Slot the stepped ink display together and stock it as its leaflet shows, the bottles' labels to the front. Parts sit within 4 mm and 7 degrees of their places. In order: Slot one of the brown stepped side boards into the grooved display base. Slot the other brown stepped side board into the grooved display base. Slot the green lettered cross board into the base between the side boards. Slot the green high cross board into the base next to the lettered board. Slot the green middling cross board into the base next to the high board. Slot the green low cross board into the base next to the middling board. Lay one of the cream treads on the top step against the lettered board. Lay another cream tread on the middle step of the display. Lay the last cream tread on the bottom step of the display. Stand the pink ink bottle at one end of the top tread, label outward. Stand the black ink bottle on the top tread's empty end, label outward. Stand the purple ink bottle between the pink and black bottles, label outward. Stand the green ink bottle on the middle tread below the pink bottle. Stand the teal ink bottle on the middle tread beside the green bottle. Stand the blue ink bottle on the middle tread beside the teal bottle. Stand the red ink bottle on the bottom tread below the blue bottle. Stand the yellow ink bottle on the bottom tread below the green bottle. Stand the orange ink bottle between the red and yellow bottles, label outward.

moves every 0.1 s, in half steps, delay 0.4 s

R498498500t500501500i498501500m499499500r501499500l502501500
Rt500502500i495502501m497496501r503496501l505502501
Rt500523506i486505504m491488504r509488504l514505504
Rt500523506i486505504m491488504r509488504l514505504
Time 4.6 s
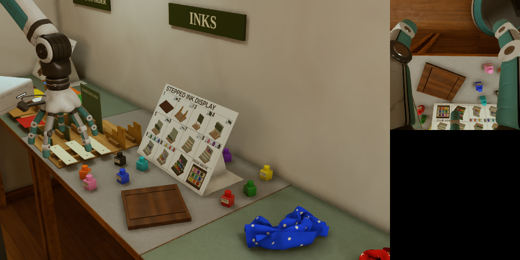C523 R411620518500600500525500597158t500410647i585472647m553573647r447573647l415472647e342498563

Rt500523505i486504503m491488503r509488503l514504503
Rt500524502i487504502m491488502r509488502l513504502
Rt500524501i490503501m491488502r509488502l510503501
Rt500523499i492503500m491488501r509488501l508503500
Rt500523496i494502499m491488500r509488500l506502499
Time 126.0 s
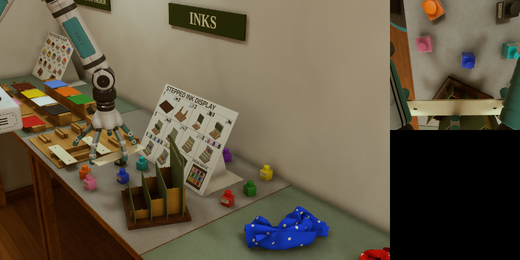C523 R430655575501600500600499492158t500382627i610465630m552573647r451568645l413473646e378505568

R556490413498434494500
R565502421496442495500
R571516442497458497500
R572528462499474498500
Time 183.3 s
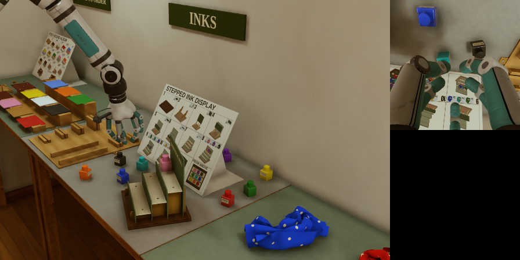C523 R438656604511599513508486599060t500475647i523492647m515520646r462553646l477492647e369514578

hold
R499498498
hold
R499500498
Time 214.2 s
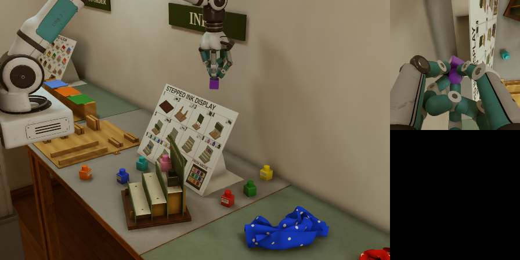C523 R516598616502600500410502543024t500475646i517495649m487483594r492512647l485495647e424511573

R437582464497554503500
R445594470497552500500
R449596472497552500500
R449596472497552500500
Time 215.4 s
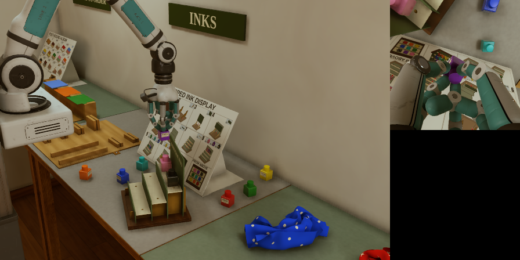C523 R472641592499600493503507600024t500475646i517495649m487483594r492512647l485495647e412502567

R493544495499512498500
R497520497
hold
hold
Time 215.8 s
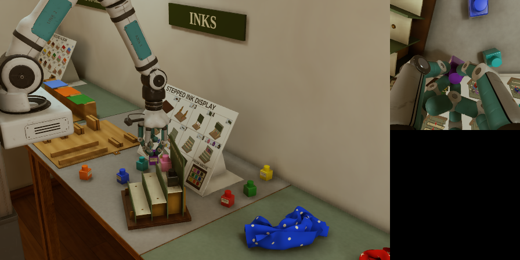C523 R465663588498600492533508594024t500475646i517495649m487483594r492512647l485495647e423510573

hold
R502510499501502502500
R502524499500502503500
R500528497
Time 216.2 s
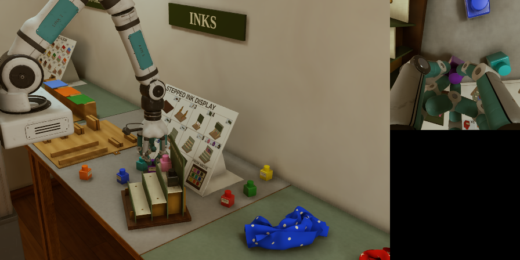C523 R464669588498600492538508592024t500475646i517495649m487483594r492512647l485495647e427514575

R500524500
R499512498500502500500
hold
hold
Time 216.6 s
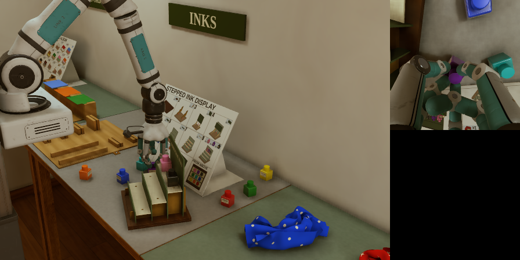C523 R464673588496600492539509592024t500475646i517495649m487483594r492512647l485495647e429516575

Ri505498500r496505500l494498500
Ri506498500
Ri506498500r496505500l494498500
Rr496505500l494498500
Ri502500499r497504500l496499500
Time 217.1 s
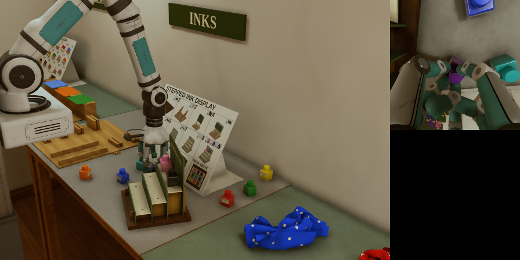C523 R464675588496600492540509591024t500475646i517495649m487483594r492512647l485495647e432518576

hold
Ri500500499
Ri500500499
hold
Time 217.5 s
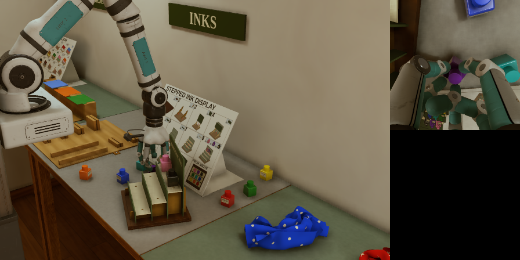C523 R464675588496600491540509591028t500475646i522493649m487483594r488517647l479493647e432518576

hold
R500482500
R500466500
R498458501
R500460503
R501476502
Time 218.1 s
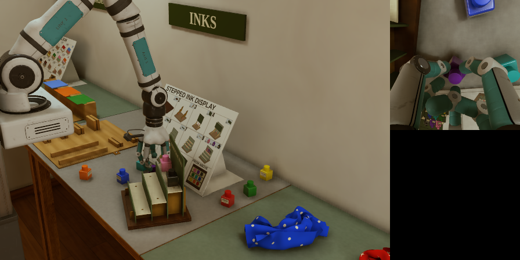C523 R464675588496600491540509591031t500475647i523493647m487483594r486520647l477492647e432518576

R502492499
R500498497
hold
hold
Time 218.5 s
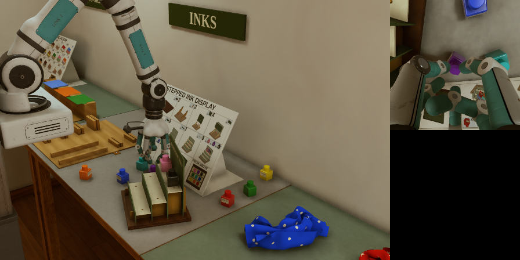C523 R465667588496600492540509591031t500475647i523493647m487483594r486520647l477492647e427513574

hold
Rm502503510r496505499
Rm503503511r495506501
Rm503504511r494507501
Rm504504511r493508502
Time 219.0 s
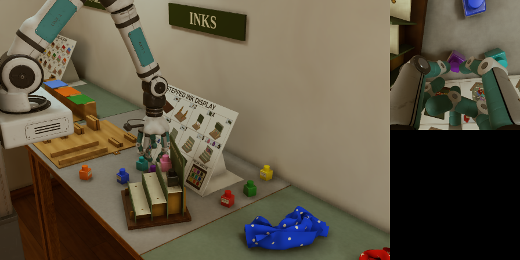C523 R465666588496600491540509591031t500475647i523493647m487483594r486520647l477492647e426513574

Rm504505511r494508501
Rm504505511r494508501
Rm504506511r494508501
Rm505507510r494508500
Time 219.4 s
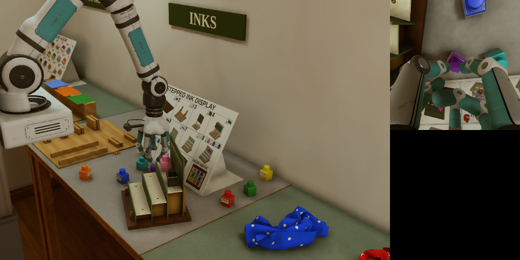C523 R465666588496600491540509591033t500475647i523493647m490486605r481526648l477492647e426513574

Rm505507510r495508500
Rm505508509r495508499
Rm506508509r495508499
Rm506508509r494508499
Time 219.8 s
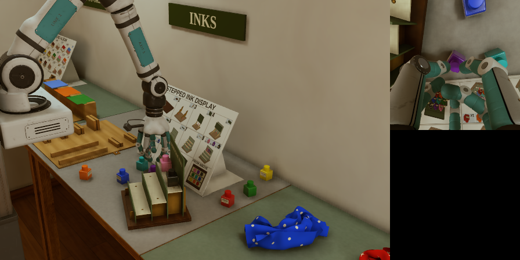C523 R465666588496600491540509591036t500475647i523493647m495493619r474536649l477492647e426513574

R499498498501498502500m506509508r494508499
R499498498503488500500m507509508r495507499
R499496496507476499500m507509507
R498492494513460500500m505507506
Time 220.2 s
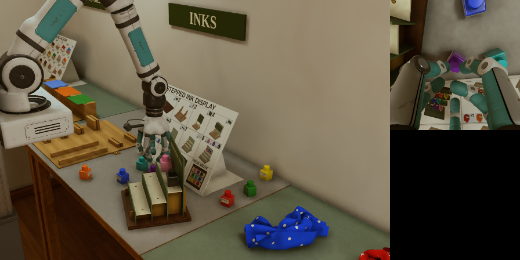C523 R465666588496600491540509591039t500475647i523493647m501502630r467545648l477492647e426513574

R498490494516448500500m504505505
R498490494516442497500m503504504
R498492494515442496500m503504504
R496492495515444496500m503504503
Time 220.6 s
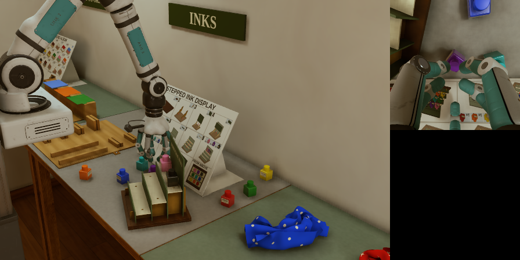C523 R465666588497600495527506596054t500475647i523493647m509512640r462552647l477492647e426512573

R499492496516446495500
R498492494515446493500
R498492494514450491500
R499492496509460492500
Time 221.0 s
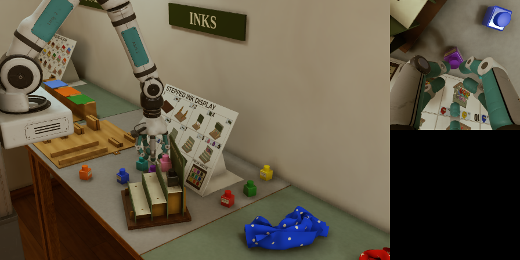C523 R464664588498600505485495599059t500475647i523493647m513518645r462553647l477492647e424510569

R497496497506472495500
R497498497503484497500
hold
R499498498
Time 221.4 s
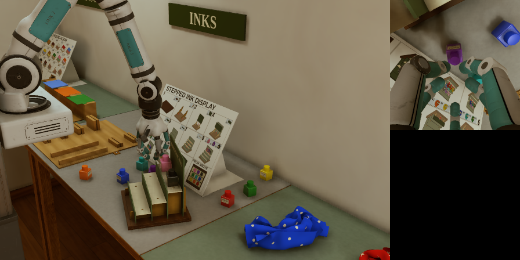C523 R464663587500599515450487585060t500475647i523493647m514520646r462553647l477492647e424509565

hold
R499502498
R497514497502502499500
R497528497
R499544496500502500500
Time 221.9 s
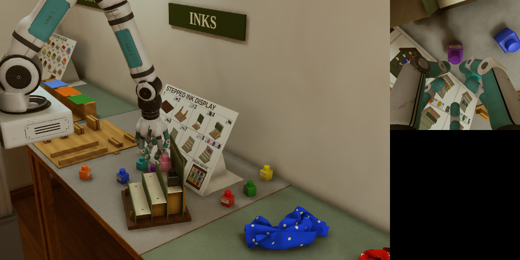C523 R464662587500599517441486580060t500475647i523493647m514520646r462553647l477492647e424508564

R500548497
R497540500500502500500
R498524501
R497510500
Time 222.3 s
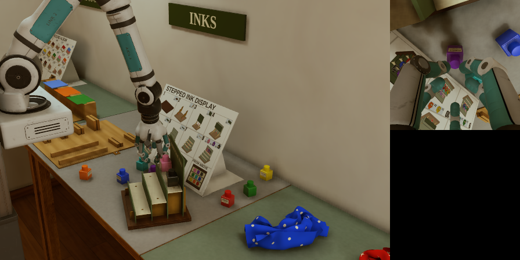C523 R464667587500598518442486580060t500475647i523493647m514520646r462553647l477492647e426510565

hold
hold
hold
Ri494502500m496495500l506502500
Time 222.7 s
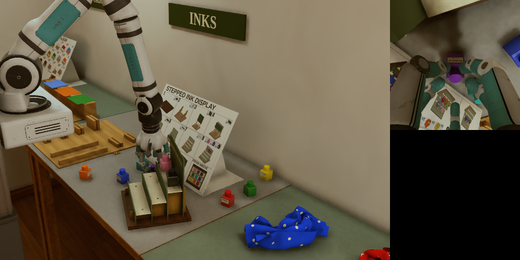C523 R464675587500598517443486581060t500475647i523493647m514520646r462553647l477492647e433516567

hold
Ri494502500m496495500l506502500
Rm496495500l506502499
hold
Ri498500499l505502499
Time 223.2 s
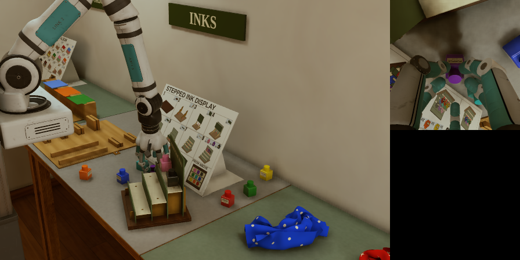C523 R464675587500598517443486581059t500475647i520494647m513518647r462553647l479493647e433517567

Ri497500499m497496499l507503498
Ri496501498m496494498
Ri495501498m495493498l508504497
Ri494501497m494492496l510504495
Ri494502497m494492495l511505494
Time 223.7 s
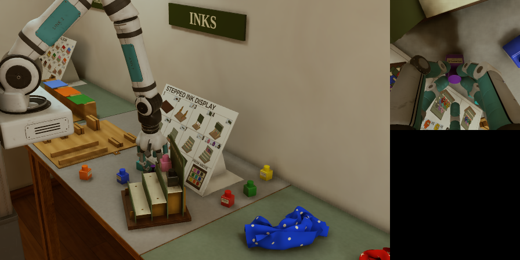C523 R464675587500598517443486581055t500475647i517495647m510513647r462553647l483494647e433516567

Ri493502497m495493495
R499498498
R500490497
R499480496
R497466497
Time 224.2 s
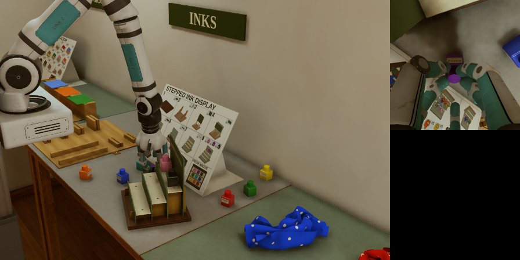C523 R464675587500598517443486581054t500475647i516494647m509512648r462553647l484495648e433516567

R499456498
R500462500
R498474501
R498486501
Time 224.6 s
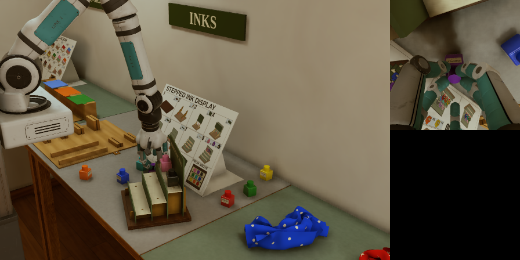C523 R464673587500598517443486581054t500475647i515494647m509512648r462553647l484495648e432515566

R499494498
hold
hold
R487490493
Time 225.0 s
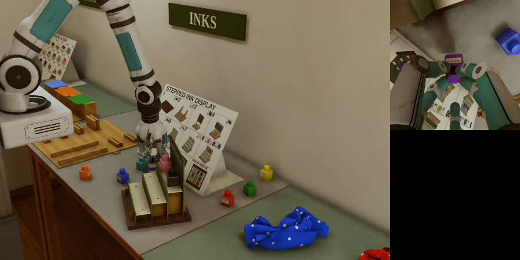C523 R464665587500598517443486581054t500475647i515494647m509512648r462553647l484496648e426510565

R473478486
R455464477500502500500
R445452467500506500500
R456444453498524501500
R479438440497544503500
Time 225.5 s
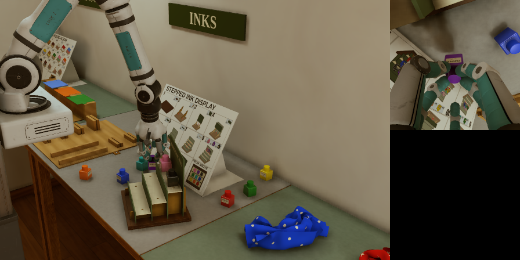C523 R463664587500598517443486581054t500475647i515494647m509512648r462553647l484496648e424509564

R503436428497564505500
R521436421497576505500
R530434416495582504500
R531434415497586503500
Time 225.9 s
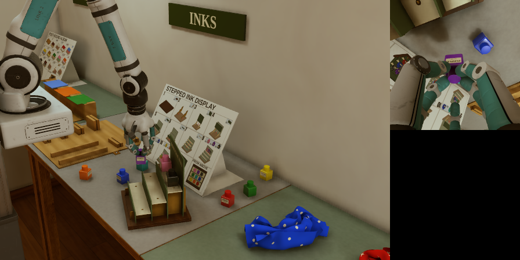C523 R454655580502599517450486585054t500475647i515494647m509512648r462553647l484496648e411500559

R531436418498584501500
R534438421500580500500
R544454431502572499500
R554476443502558499500
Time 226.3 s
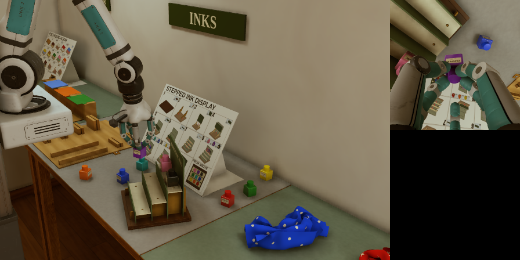C523 R457641564507599513501487599054t500475647i515494647m509512648r462553647l484496648e395495551

R565508465500534500500
R567530487499514498500
R554534497
R536524499
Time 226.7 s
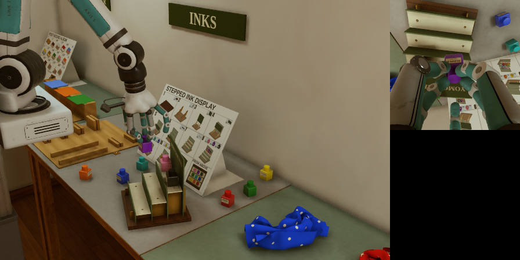C523 R464628547513599508556486582054t500475647i515494647m509512648r462553647l484496648e387493549

R517510499
hold
hold
hold
